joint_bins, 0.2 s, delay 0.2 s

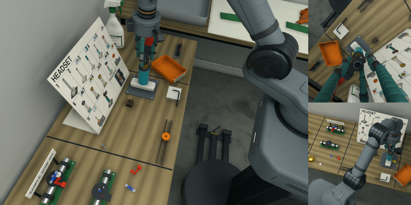R joints 21 -11 42 92 -14 53 -35, 613 -127 198, 0 0 -100, -20 98 -1, 53. Torso joints 814. Base. Camera 341 475 792, 19 -56 -81, -90 -42 8

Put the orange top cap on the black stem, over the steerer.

128 128 126 127 127 131 127 116 128 128 128 128
